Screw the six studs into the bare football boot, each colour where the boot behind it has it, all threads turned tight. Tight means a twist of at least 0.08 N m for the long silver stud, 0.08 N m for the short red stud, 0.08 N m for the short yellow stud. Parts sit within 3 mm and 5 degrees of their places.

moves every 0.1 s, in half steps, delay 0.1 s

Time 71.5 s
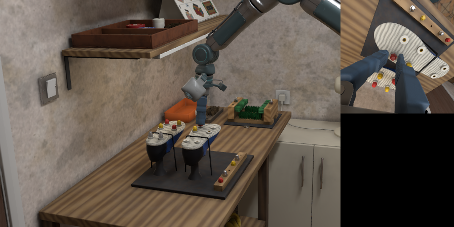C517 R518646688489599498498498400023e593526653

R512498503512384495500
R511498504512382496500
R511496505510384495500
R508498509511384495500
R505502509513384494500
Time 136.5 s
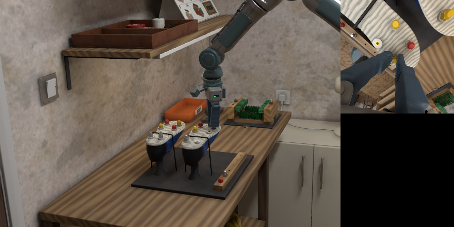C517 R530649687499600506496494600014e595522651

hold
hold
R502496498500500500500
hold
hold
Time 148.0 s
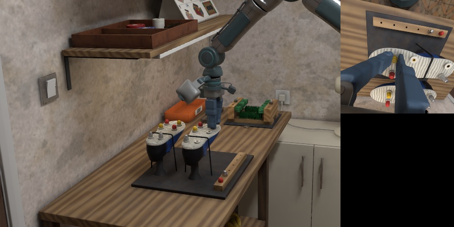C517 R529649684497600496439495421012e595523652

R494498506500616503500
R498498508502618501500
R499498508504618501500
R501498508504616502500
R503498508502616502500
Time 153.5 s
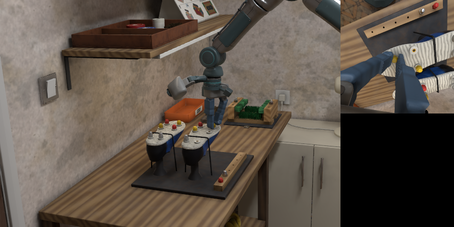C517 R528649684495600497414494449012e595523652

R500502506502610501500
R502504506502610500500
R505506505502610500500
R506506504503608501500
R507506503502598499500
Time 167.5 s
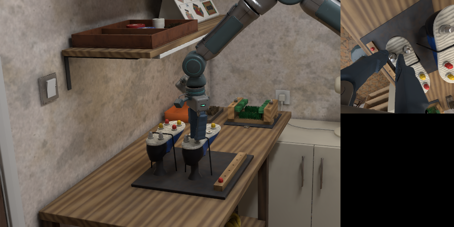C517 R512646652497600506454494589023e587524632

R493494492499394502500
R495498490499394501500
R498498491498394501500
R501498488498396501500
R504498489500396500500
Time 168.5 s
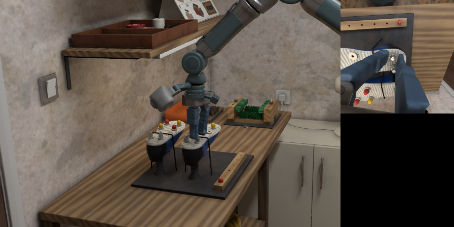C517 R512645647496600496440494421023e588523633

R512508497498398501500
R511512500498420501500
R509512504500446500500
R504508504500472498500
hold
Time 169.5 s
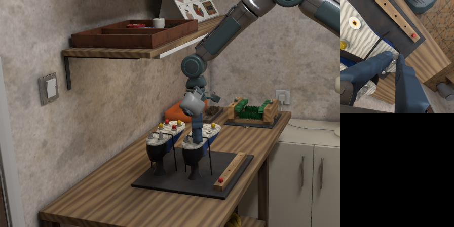C517 R513649648500600494505494400014e586526634

R496498500502586500500
R494498501502602500495
R495498504501608502500
R496498505501608502500
R497498506501608501500
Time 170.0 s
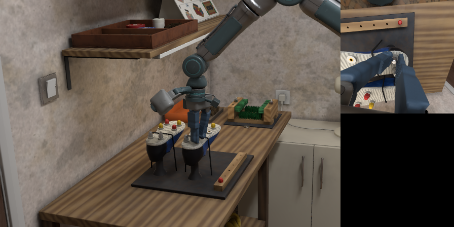C517 R512649648495600496423494436013e587525634

R499498506502608501500
R500498506501608503500
R501498506502608502500
R505498508502608500500
R506498507500610500500
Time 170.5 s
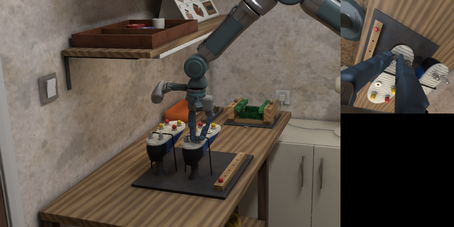C517 R511649650494600501403494523013e587524633

R507498505500610500500
R508498504502608499500
R509498502503608500500
R508498502503600499500
R506498500500562500500
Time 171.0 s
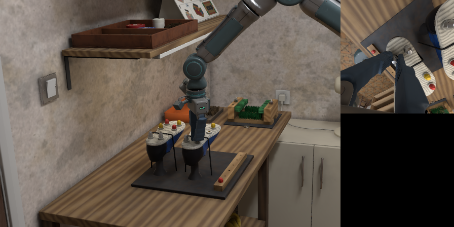C517 R513649652498600506480494598013e587524632

R504498500500522500500
hold
hold
R502498500500500500510
R502496502500498500500
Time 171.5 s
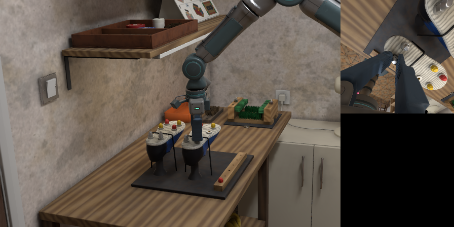C517 R513649652499600506498494600013e586525632

R500492504502484500500
R500490502502464500500
R496484498500434500500
R494484497498408500500
R493488496500396500500
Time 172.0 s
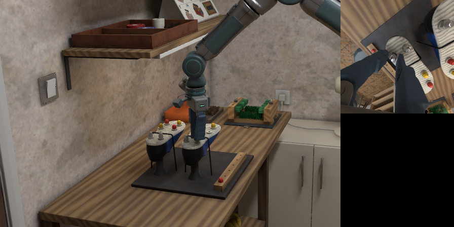C517 R512646652498600506462494592023e587524632

R495494493499394502500
R496496489499394502500
R496498490500394500500
R499498489500394500500
R503498489498394501500
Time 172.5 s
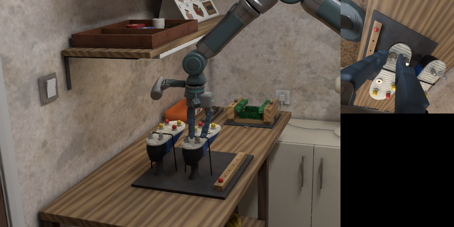C517 R510646650494600502402494517023e588523632

R505496489498394500500
R507496491498394500500
R507498492498396501500
R508500493497396501500
R511502493500394500500
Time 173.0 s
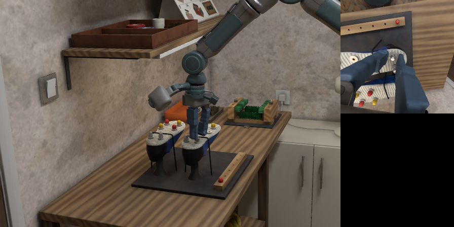C517 R511646648496600496433494426023e588523633

R512506496500398500500
R511512499499420498500
R507514504499446498500
R505508503500472500500
hold
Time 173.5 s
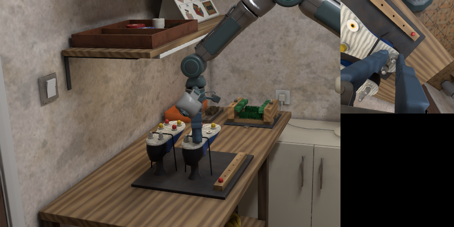C517 R513649647500600494501494400023e586525633

hold
R502500500500506500486
R502500500500516500500
R500500502500540500500
R498500500500564500500
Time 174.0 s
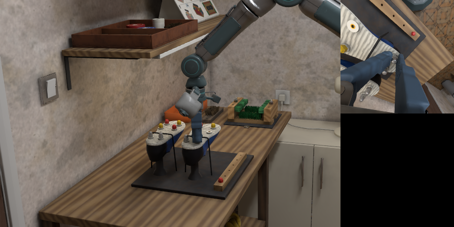C517 R513649648499600494497494400014e586525634

R498500500500584500500
R496500501500600500495
R497500504500606500500
R498500504501606502500
R499500504502606501500
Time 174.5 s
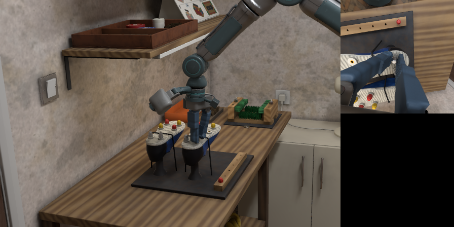C517 R512649649495600496420494441013e587525634

R500500504500608500500
R501500504500608500500
R501500506502606500500
R505500506502606502500
R506500505503606501500
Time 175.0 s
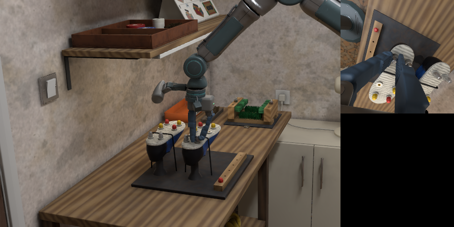C517 R512649650495600502407494536013e587524633

R506500503502606499500
R507500502502608499500
R509500502502608501500
R508500502502600501500
R506500500502562499500
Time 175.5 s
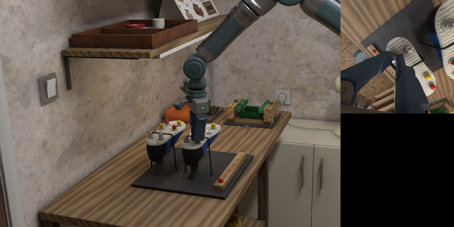C517 R513649652498600506481494598013e587525632

hold
hold
R500500500500500500500
hold
hold
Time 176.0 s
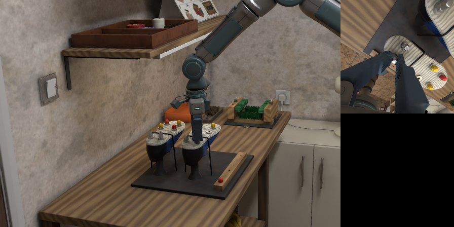C517 R513649652500600506498494600013e586525632

R500498500500500500510
R500498502500498500500
R500492504500484500500
R498490502500464500500
R496484500500434502500
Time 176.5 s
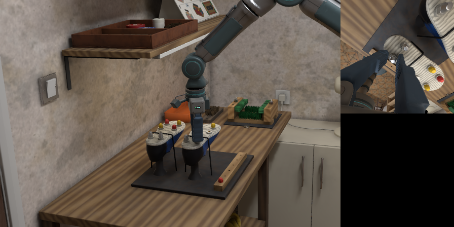C517 R513648652500600506489494599023e586525632

R494484495500408502500
R494488492500396500500
R493494492500394500500
R495496491499394502500
R498498491498394501500
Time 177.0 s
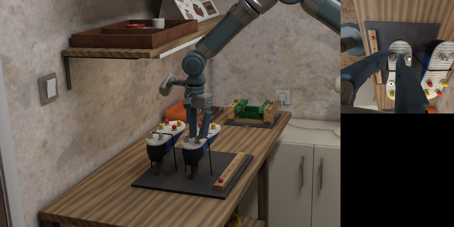C517 R511646651495600503416494554023e587524632

R501496490498396501500
R503498489498396501500
R503498490498394502500
R505498490500394502500
R509496492500394500500
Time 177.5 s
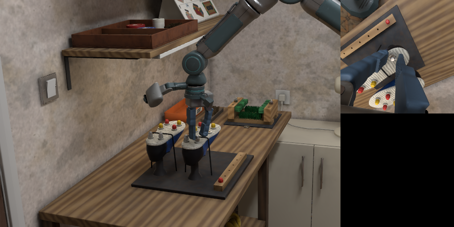C517 R511646648494600498410494458023e588523633

R509498491498394499500
R511502493498394499500
R512508496500400500500
R509512500498420501500
R507512504498446499500
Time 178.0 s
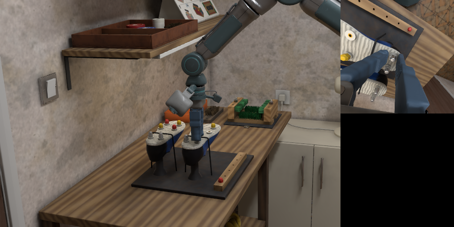C517 R513647647498600495484494402023e587524633

R505508503500472498500
hold
hold
R502500500500508500486
R502500500500516500500
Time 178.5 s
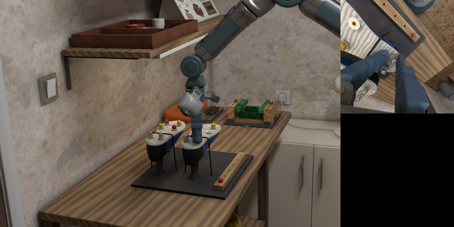C517 R513649648500600494502494400023e586526634

R500500500500538500500
R498500500500564500500
R496500501500586500500
R496500501501600502500
R497500504501608502496
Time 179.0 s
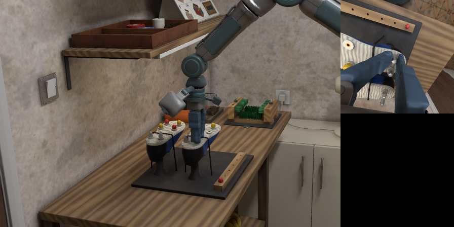C517 R512649648497600494450494414013e586525634

R498500504500608500504
R499500504500606500500
R500500504502606501500
R500500506502608501500
R501500506502608500500
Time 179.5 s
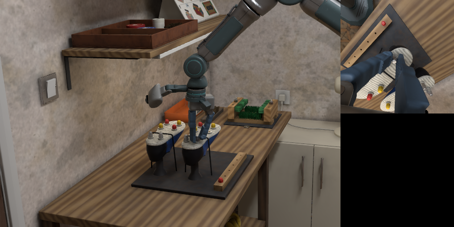C517 R511649650494600499400494496013e587524633

R503500506502606500500
R504500505503606501500
R505500504503608501500
R505500503501608502500
R506500502502606501500
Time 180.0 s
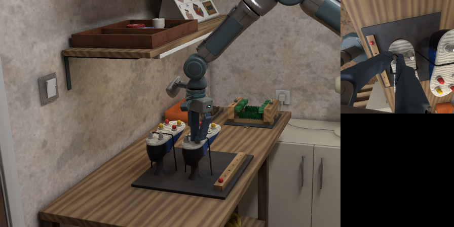C517 R512649651496600505444494583013e587524632

R506500501500600500500
R504500499500562500500
R502500500502522500500
hold
hold
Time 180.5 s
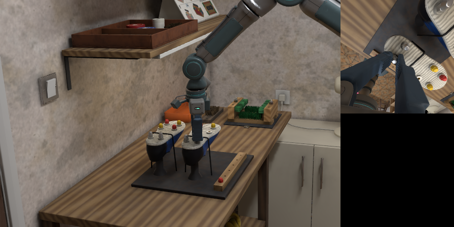C517 R513649652499600506498494600013e586525632

R500500500500500500510
R500498502500498500500
R498494504500484500500
R498488504502464500500
R496486500502434500500
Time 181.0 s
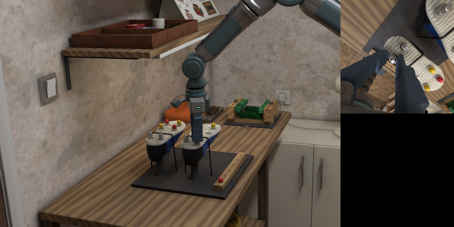C517 R513648652499600506489494599023e586525632

R494482495500408500500
R494488492500398500500
R495494493499394502500
R496498492499394502500
R498498491498394501500
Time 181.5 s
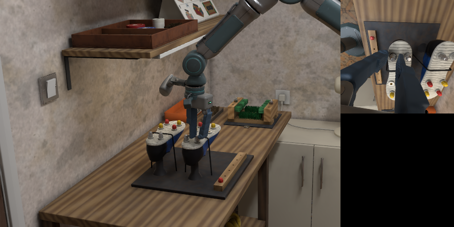C517 R511646651495600504422494562023e588523632

R500496488500394500500
R501496489500394500500
R503498488498396500500
R507498491498396500500
R509498492498394499500
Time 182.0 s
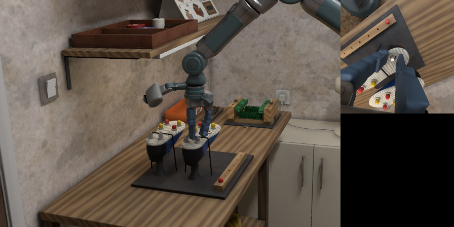C517 R511646648494600498409494458023e588523632

R508498493498394499500
R511502493497394500500
R512506496498398501500
R512512501500420500500
R507514504500446500500
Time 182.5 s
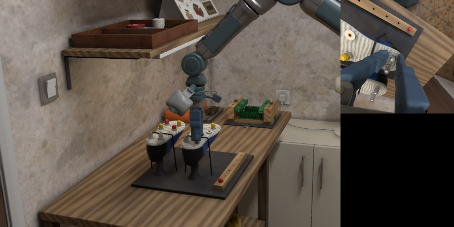C517 R513647647498600494476494403023e587524633

R505508503500472498500
hold
R502502500500500500500
hold
hold
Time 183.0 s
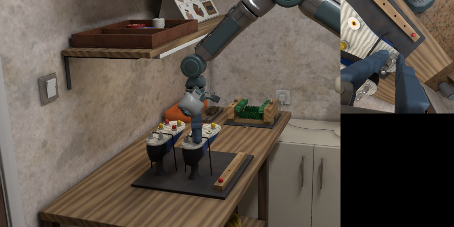C517 R513649648500600494502494400023e586526634

R502502500500508500487
R502502500500518500500
R500502500500538500500
R498502500500562500500
R496502501502586500495
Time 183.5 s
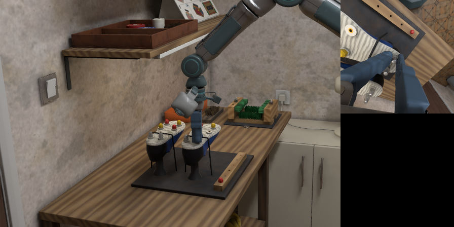C517 R513649648499600494488494401014e586526634

R494502502502602499500
R495502503500608500500
R497502505501608502500
R498502506502608501500
R499502506501608503500
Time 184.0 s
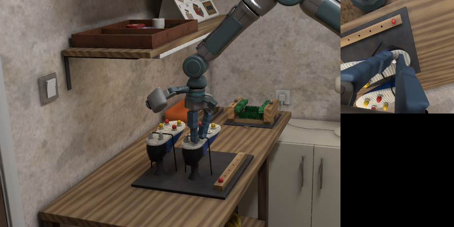C517 R512649649495600498410494458013e587525633

R500502506501608502500
R501502506502608500500
R503502506502608500500
R504502505501608502500
R505502504501606502500
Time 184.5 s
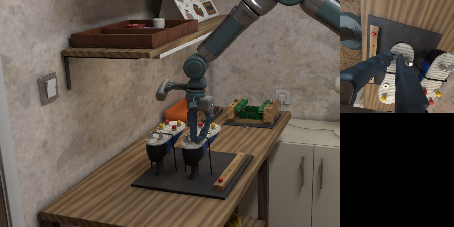C517 R512649651495600502411494545013e587524632

R505502503502608499500
R506502502501608498500
R506502501502600501500
R504502499502564501500
hold
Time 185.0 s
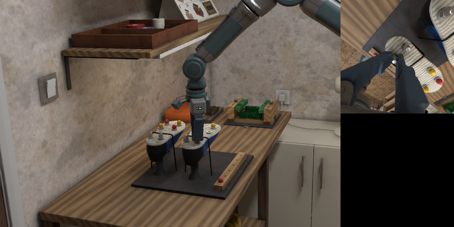C517 R513649652499600506488494599013e586525632

hold
hold
R500500500500502500510
R500500502500498500500
R498494504500484500500
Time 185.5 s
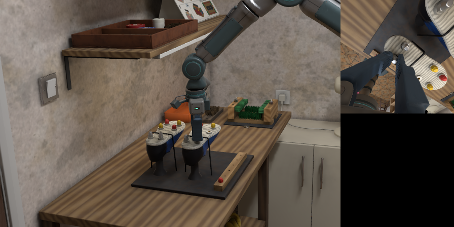C517 R513649652500600506498494600013e586525632

R498490504502466500500
R496486500502436500500
R494482495500408502500
R494488492498396501500
R495494493500394500500
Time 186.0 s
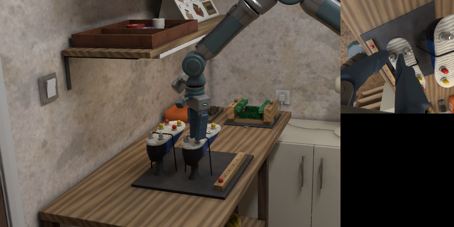C517 R512646652497600505444494583023e587524632

R494498491500394500500
R496498490498394501500
R501496490498396501500
R503496491498396501500
R503498490498394500500
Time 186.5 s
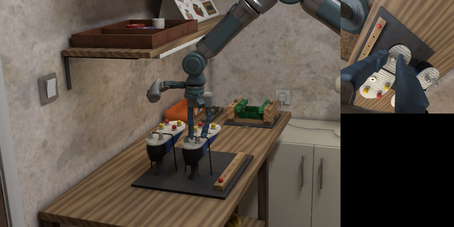C517 R510646650494600500400494497023e588523632

R505498490500394500500
R507498490499394502500
R509498491497394501500
R511502493498394499500
R512508496499398498500
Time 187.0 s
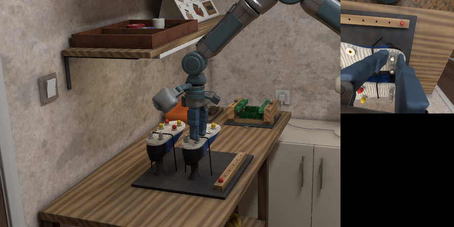C517 R512646647496600495450494414023e587524633

R509512500500420500500
R507512504500446500500
R507508503500472500500
R504502502
hold
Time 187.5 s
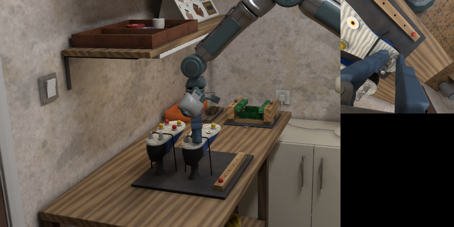C517 R513649647499600494502494400023e586526633

hold
R502498502500508500487
R502498502500516500500
R500498502500538500500
R496498502500564500500
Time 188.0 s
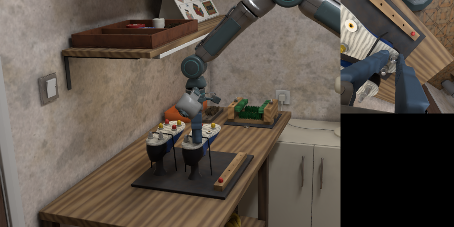C517 R513649647499600494494494400016e586526634

R495498505500586500500
R494498506503602501500
R494498510503608501500
R495498509503608500500
R495498512503608500500
